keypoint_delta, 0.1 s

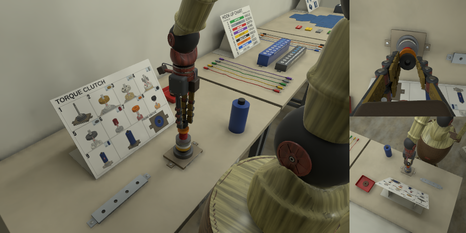R 20 470 609, 0 100 0, -54 0 -84, 32. Base. Camera 638, -1 60 80, 100 2 0

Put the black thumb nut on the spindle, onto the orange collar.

R500501500520500504481500497 B500500500
